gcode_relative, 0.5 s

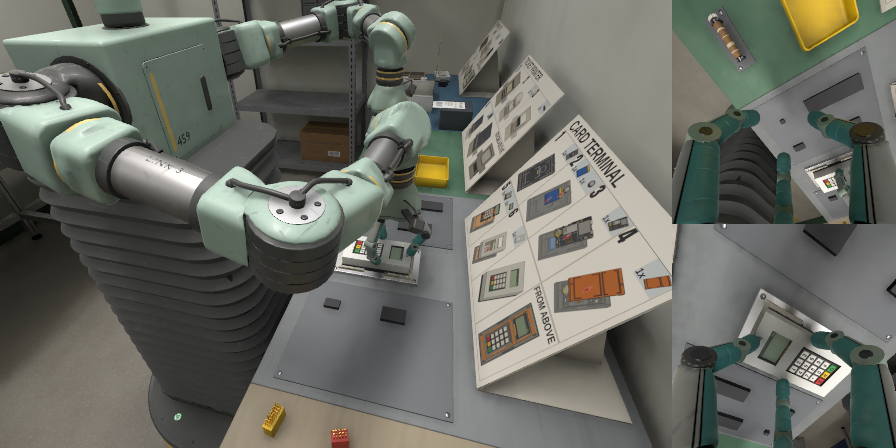R 475 1 44, 0 0 -100, -100 0 0, 68, tips 0 -39 146, 38 20 146, -38 20 147. L 421 271 134, 0 0 -100, 100 1 0, 62, tips 0 39 147, 34 -19 147, -34 -20 147. Base. Camera 517 -521 486, -23 77 -60, 97 26 -3

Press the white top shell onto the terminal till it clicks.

T1 G91 G1 X-0.3 Y0.3 Z-5.0 A0.1 B0.1 C-0.1 S53.0
T2 G91 G1 X-0.4 Y0.0 Z0.2 A0.0 B0.0 C0.0 S62.6
